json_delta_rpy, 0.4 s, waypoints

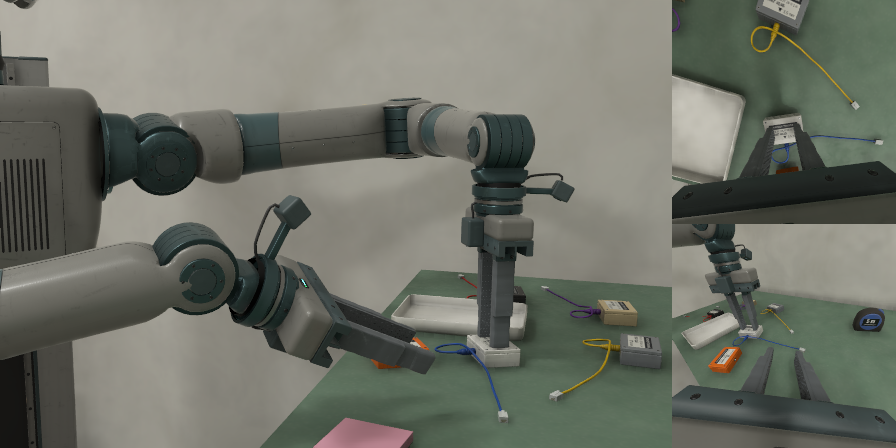R 553 391 80, 3 91 -42, 96 -15 -24, 39. L 445 598 37, 0 0 -100, 94 -33 0, 36. Camera 1159 -20 323, -88 46 -15, 46 89 1

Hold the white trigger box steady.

{"right": {"position": {"x": 0.6, "y": 0.8, "z": 0.0}, "rotation": {"roll": 0.0, "pitch": -0.3, "yaw": 0.4}}, "left": {"position": {"x": 26.7, "y": -29.9, "z": -5.3}, "rotation": {"roll": -0.3, "pitch": 0.4, "yaw": -17.3}}}
